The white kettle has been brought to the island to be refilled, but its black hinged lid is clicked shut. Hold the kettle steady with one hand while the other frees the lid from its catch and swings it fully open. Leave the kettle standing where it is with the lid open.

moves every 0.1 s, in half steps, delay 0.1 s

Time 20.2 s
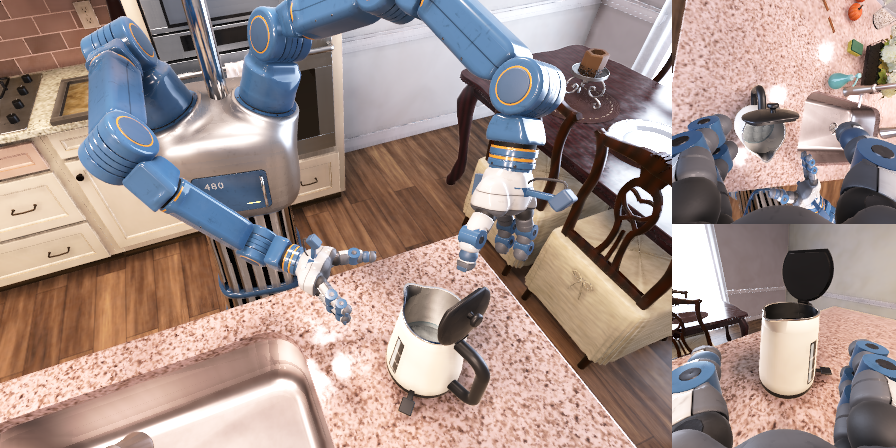C546 R500662369593507463463502407115t500428615i515570617m485570618e402597392 L552610345487585449425458449109t500567617i515435618m485435618e521552439

R470500523497494493500 L501498510t500505499i500494499m500494499
R484500513499496494500 Lm500497500
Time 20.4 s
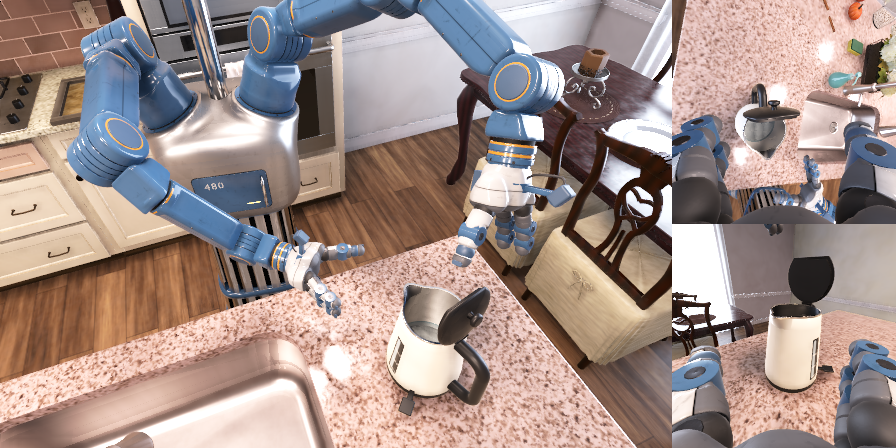C546 R497662372594504465465502406115t500428615i515570617m485571618e400598391 L552610346487585449425458449115t500570616i515431618m485431617e521551440

R494500506 L501500503
hold
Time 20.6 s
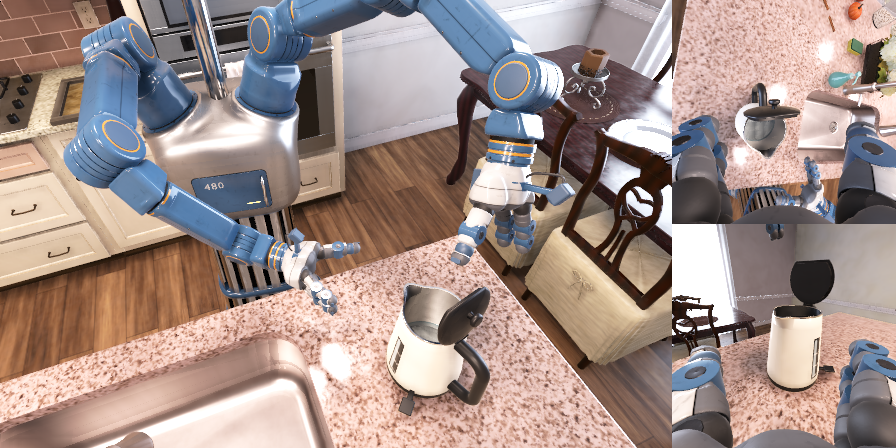C546 R496662372594503466466502406115t500428615i515570617m485571618e399598391 L552610346487585449425458449115t500572616i515430617m485429617e522551440

hold
hold
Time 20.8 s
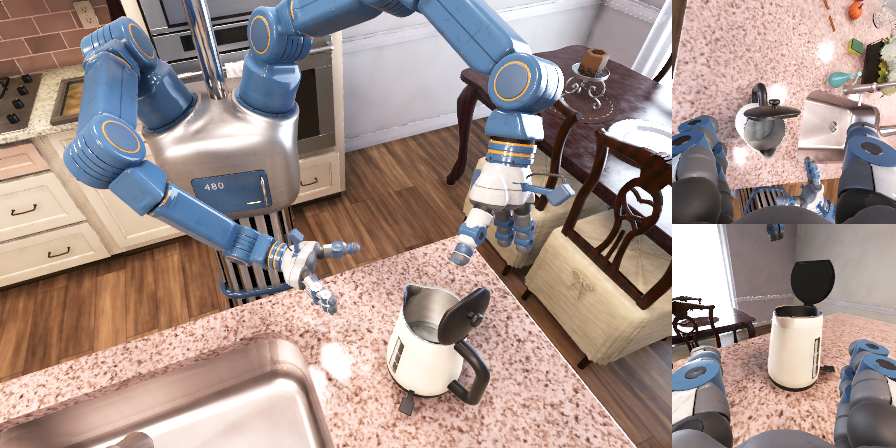C546 R496662372594503466466502406115t500428615i515570617m485571618e399598391 L552610346487585449425458449115t500572616i515429617m485429617e522551440

hold
hold
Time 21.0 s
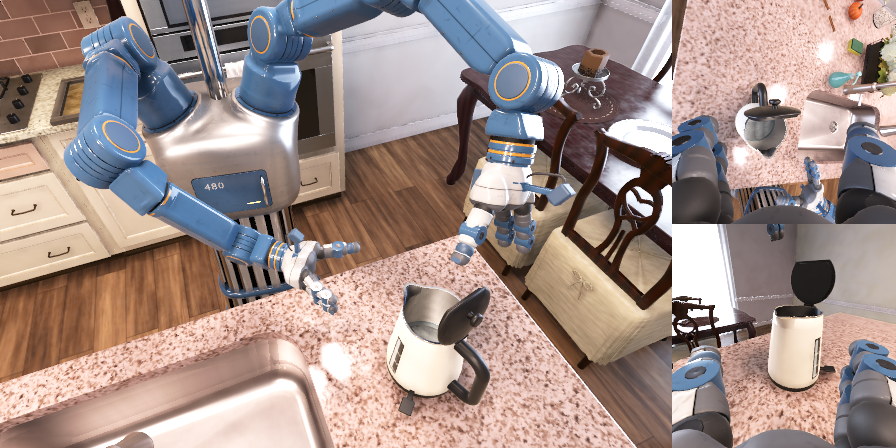C546 R496662373594503466466502406115t500428616i515570617m485571618e399598391 L552610346487585449425458449115t500572616i515429617m485429617e522551440

hold
hold
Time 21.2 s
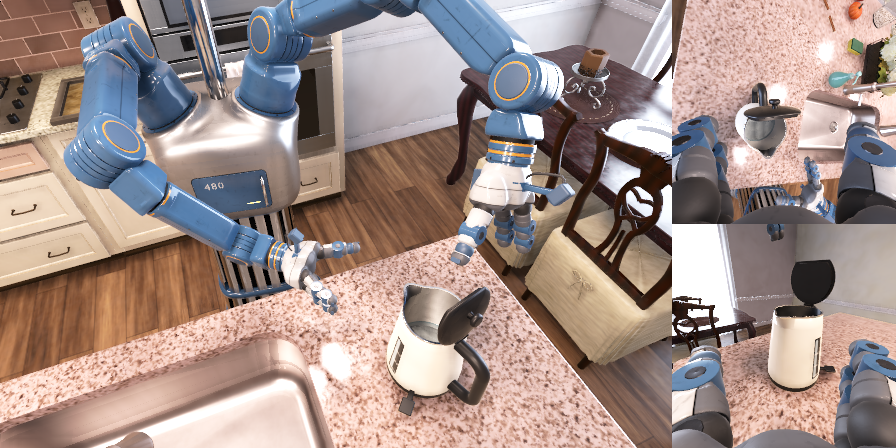C546 R496662372594503466466502406115t500428616i515570617m485571618e399598391 L552610346487585449425458449115t500572616i515429617m485429618e522551440

hold
hold
